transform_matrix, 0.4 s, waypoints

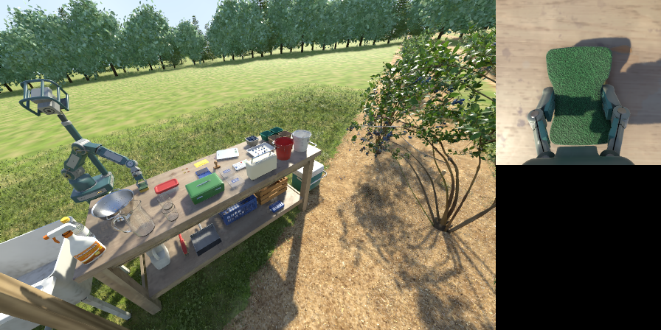R 489 480 902, 57 3 -82, 7 -100 1, 47. Base. Camera 1832 735 1751, -71 39 -58, 54 84 -9
matrix: 0.817 0.071 0.572 0.489 0.064 -0.997 0.033 0.480 0.573 0.009 -0.820 0.902; gripper: 0.047
base: 0.000 0.000 0.000

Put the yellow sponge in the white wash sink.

matrix: 0.817 0.072 0.572 0.497 0.062 -0.997 0.037 0.520 0.573 0.006 -0.820 0.901; gripper: 0.046
